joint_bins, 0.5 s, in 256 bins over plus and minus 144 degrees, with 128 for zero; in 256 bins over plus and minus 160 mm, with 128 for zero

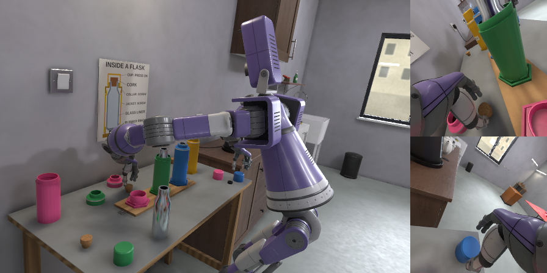R joints 119 46 -131 140 -98 94 36, 235 -246 76, -1 0 -100, -50 -87 0, 70, tips 15 4 125, 24 89 126, 6 89 126, -10 40 66. L joints 103 51 -103 67 132 -53 -80, 548 264 54, -1 0 -100, -26 97 0, 45, tips 15 -17 124, 23 -77 125, 6 -77 125, -10 -40 66. Torso joints 433. Base. Camera -246 1052 571, 47 -85 -24, -85 -51 13

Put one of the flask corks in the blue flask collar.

128 128 128 128 128 128 128 186 128 128 128 128 128 128 128 128 128 128 128 128 125 127 129 125 128 128 126 80 128 123 128 128 132 128 128 132 128 127 128 128 128 128 128 128
